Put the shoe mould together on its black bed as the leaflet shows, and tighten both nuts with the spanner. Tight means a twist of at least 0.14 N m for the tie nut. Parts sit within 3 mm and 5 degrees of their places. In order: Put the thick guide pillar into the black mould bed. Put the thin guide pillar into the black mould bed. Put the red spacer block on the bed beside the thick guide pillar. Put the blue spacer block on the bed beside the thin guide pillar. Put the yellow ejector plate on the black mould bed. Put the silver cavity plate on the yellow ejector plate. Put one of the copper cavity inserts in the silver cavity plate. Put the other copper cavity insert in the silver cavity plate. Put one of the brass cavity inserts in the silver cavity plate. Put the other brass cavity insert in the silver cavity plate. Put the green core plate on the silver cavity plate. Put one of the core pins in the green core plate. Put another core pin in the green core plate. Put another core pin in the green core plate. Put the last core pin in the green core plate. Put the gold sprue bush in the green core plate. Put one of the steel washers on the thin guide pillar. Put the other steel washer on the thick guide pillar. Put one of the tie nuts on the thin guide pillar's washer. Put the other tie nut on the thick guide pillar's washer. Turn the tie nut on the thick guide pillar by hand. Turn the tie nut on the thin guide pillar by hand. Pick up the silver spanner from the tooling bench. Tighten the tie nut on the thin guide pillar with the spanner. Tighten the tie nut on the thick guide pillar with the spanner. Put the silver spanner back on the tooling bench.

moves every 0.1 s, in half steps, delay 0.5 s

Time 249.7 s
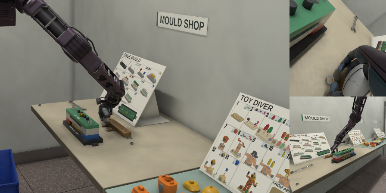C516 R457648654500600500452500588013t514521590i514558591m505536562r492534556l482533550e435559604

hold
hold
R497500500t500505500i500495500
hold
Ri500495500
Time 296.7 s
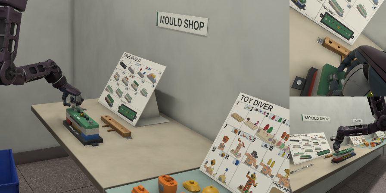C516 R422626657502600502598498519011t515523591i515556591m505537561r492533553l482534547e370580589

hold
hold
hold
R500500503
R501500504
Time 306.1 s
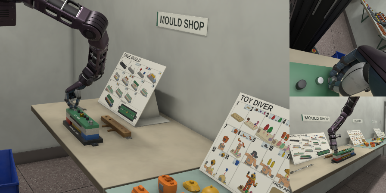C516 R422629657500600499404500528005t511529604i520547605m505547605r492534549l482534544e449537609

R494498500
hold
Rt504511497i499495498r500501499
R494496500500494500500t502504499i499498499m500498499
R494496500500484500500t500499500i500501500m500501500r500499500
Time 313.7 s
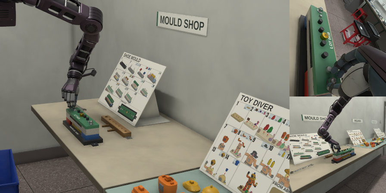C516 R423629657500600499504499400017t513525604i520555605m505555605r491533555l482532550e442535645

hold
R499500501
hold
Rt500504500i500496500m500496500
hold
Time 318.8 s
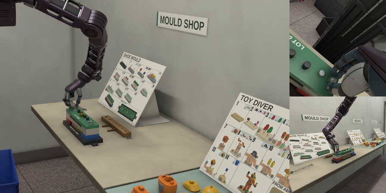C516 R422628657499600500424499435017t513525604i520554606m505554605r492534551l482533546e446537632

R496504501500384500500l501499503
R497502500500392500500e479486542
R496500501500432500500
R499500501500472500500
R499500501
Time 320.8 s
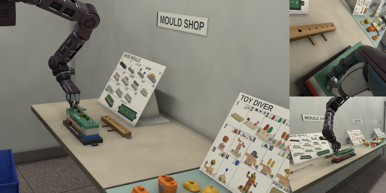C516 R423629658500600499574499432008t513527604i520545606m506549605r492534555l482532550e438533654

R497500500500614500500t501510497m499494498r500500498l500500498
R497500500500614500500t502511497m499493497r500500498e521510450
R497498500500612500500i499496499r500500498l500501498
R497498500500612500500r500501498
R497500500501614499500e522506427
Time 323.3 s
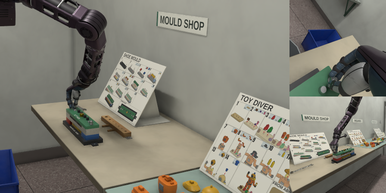C516 R422629657499600500420500560007t513529604i520547605m505550606r491536547l482535543e449536603

R497500500499384501500
R497500500497384500500r500498505l501499505e482496591
R497500500499382499500m500499499r500500503
R499498501500384500500r500500503l500499503
R499498501500384500500r500500502e478490567
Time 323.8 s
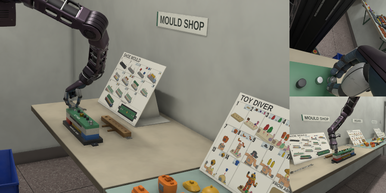C516 R422628657500600500403500474017t513524604i520553605m505555606r491536548l482534544e449538620

R500500500500386500500l500500501
R499502501499384499500r500500502e475482564
R499506501500384500500e473482564
R499504501500386500500r500500501
R497502500500394500500
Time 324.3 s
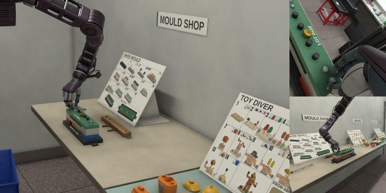C516 R422628657499600499463499407017t513524604i520554605m505554605r492535553l482533549e444537640

R497500500500432500500
Rm500501501
hold
hold
hold
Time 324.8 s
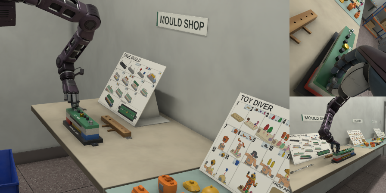C516 R423629658500600499561500421017t513524604i520554605m505554605r492534555l482533550e438533654

R497500500t500504500i500495500m500496500
hold
Ri500495500m500496500
Rt500499500i500495500m500496500
Ri500495500m500495500
Ri500494500m500501500
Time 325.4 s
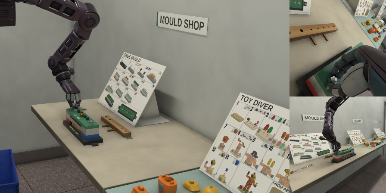C516 R423629658500600499575500434015t513525604i520553605m505553605r492534555l482533550e437533655

Rt500503499i500498499m500499499
Rt500508498i499497498m500497498r500500499l500500499
R497500503500504500500t500509498m500496498r500500498l501500498
R497500500501526499500t500506499
R497500500500554497500t501506498i499496498m500495498r500500498l501500498
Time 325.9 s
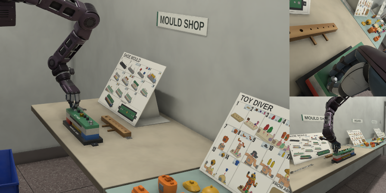C516 R423629657500600499575500434009t513525604i520546606m505548606r492534555l482533550e437533655

R497500500500580497500r500500498l500500498
R497500500500600500500t501507498r500500498
R497498500500610500500t501508498r500500498l500500498
R497498500500610500500t501509498i499496499m499494498r500500498e521510453
R497500500500610500500t501510497m499494497r500500498l501501498
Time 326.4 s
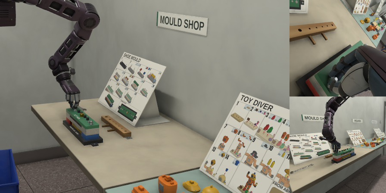C516 R423630658500600500566500425007t513527604i520546605m505549605r492534553l482533548e438534653

R497500500500610500500r500500498
R497498500499610499500t502510497i498494498m500493497r500501498l500501498e522506436
R497498500500612497500
R497500500501610499500
R497500500501608499500e518498417
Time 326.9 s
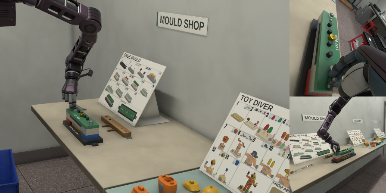C516 R422630657500600499481499402006t513528604i520546605m505548605r492534550l482533545e443537642

R497498500500608500500r500501499l500501499
R497498500500610500500
R497500500501610499500e506490412
R497500500501604499500
R497498500501566499500
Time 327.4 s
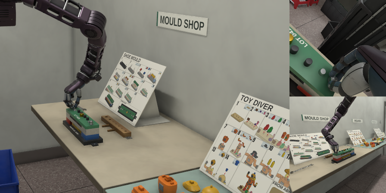C516 R422630657500600499404500473006t513529604i520546605m505547605r492535548l482534543e448538622

hold
hold
hold
R497498500500490500500t500505499i499496499m500496499
R497496500500482500500t499500500i500499500m500500501
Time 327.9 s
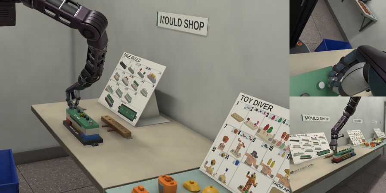C516 R422630657499600499416500554005t513529604i520546606m505548605r492536547l482535542e449536604

R497494500500468500500t500498500i500502500m500502500e502500520
R497494500500450500500t500496500i500504500m500504499
R499496501500424500500i500504500
R500498500500402500500t500499500i500506500m500504500r500499501l500499501e498506574
R499500501499392501500r500499504l501498502
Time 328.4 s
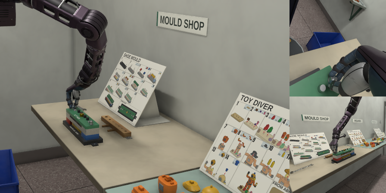C516 R422629657500600499416500555006t513528604i520547606m505548606r492536547l482535542e449536604

R499500501499390501500t500500501r500499503l500499503
R499500501500390500500r500499506l500499503e485498586
R500498500499390499500t500499500l500499505
R500498500499388499500
R497500500500390500500r500500502e478492570
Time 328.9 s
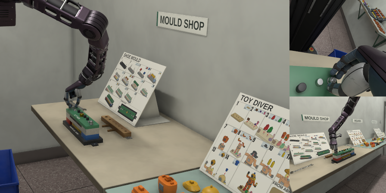C516 R422629657500600499400500495015t513525604i520552606m505553605r492535548l482535543e449538619

R497500500500390500500
R499500501500390500500l500500501
R499502501500390500500e477490552
R497506503500390500500
R497504503500390500500
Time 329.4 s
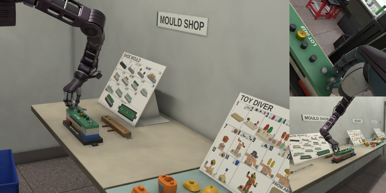C516 R422629657500600499459499409017t513525604i520554606m505554606r492534555l482532549e444537639

R496502501500398500500
R497500500501434499500
hold
Rm501502500
hold
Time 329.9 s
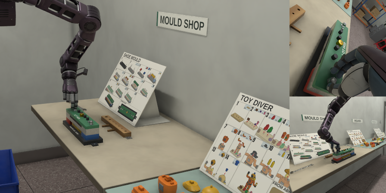C516 R423629657500600499546499411017t513524604i520554606m505554606r492534555l482532550e439534651

hold
Rt500504500i500494499m500496500
Ri500494500m500496501
Rt500504501i500494500
Rt500499500i500495500m500495500
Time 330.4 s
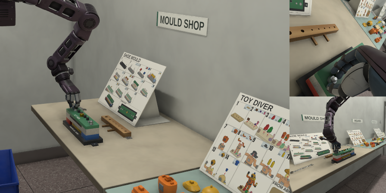C516 R422629658500600500577500436016t513524604i520554606m505553605r492534555l482532550e438533654

Ri500494500m500499500
Rt500506498i500498499m500498499
Rt501512497i499497498m499497498r500500499l500501499
Rt501514496i499497497m499495497r500500497l501500498
R497500500500514500500t501511497i499497498m500496498
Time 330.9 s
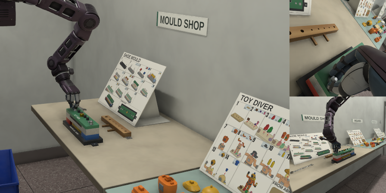C516 R423630657501600500576499435010t513526605i520548606m506549606r492534555l482532550e438533654

R500500500499540501500l501500498
R500498500499570501500r500500498l501500498
R499498499499592499500i499496499r499500498e515508472
R499500499499606499500t502511497m499495498r499500498l500500498
R499500499500610500500t503512497i498495499r500500498l500500498
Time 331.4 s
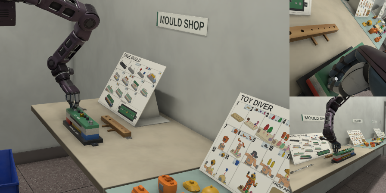C516 R422630658500600500574500433006t512528604i520547605m505548605r492534553l482533548e438534654

R499498499501612499500t503512496i498495498m499494497r500500498e521510450
R497498497501612499500i498494498r500501498l500501498
R497500497500610500500
R497500497500612500500e523506431
R496498498500612500500
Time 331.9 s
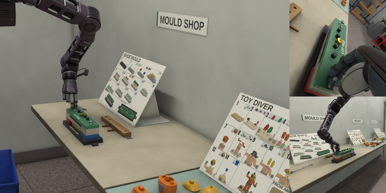C516 R422630658500600499503499400006t512529604i520547605m505548605r492534550l482533546e441537645

R497498500499612499500r500501499l500501499
R497498500500610500500e515498414
R497500500501610499500
R497500500501612499500
R497498500500612500500e504488417
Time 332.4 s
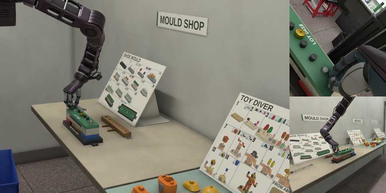C516 R422630657500600499418499443006t513529604i520546605m504548605r492534548l482534544e447538629

R497498500500588500500
R499498501500546500500t501511497m501495498r500501499
hold
hold
hold
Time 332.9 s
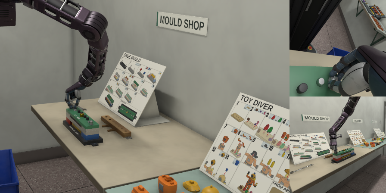C516 R422630657500600499407500537006t513529604i520547606m504548605r492535548l482535543e449537607

R497498500500492500500t500505499i499496499m500497499
R497496500500482500500t500500499i500499500m499500500
R497494500500468500500t500498500i500502500m500502500
R497494500500450500500t500496500i500504500m500504500
R497496500500426500500t500495500i500505499m500504499e501504554
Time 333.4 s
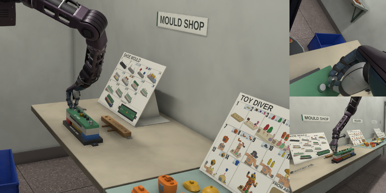C516 R422630657500600500416500555006t513529604i520547606m505549605r492536547l482535543e449536604

R499498501500404500500t500497500i500506500m500503500r500499501l500500501
R500498503500392500500i500504500m500502500l501498502
R499500501499390499500i500502500r500498505l500499504e489502587
R499500501499390499500r500499504l500499503
R500498500499390499500e482496583
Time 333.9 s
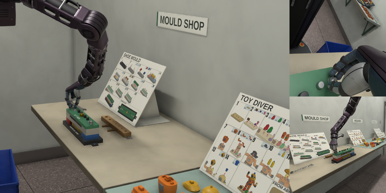C516 R422629657500600500402500521013t513526604i520551606m505552605r492536547l482535543e449537610

R500498500499390499500r499501503l500499504
R499498501500390500500e479490572
R497500500499390501500
R499500501499390499500r500500501
R499504501499390499500e476490553
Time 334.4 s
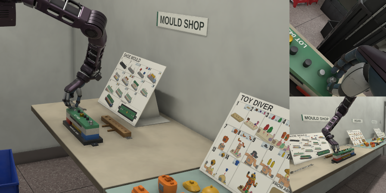C516 R422629657500600500428500431017t513524604i520554605m505554605r492534551l482533546e447538631

R499506501500392500500r500499501
R497504500500392500500
R496502501500400500500
R496500501500436500500r500500501
hold
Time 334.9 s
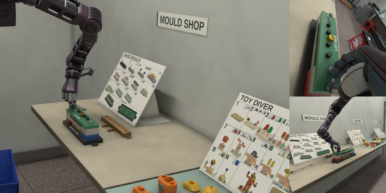C516 R423629657500600499520499402017t513524604i520554605m505554605r491535554l482532550e441535647

hold
Rm501502501
hold
Rt500504500i500495500m500496501
hold
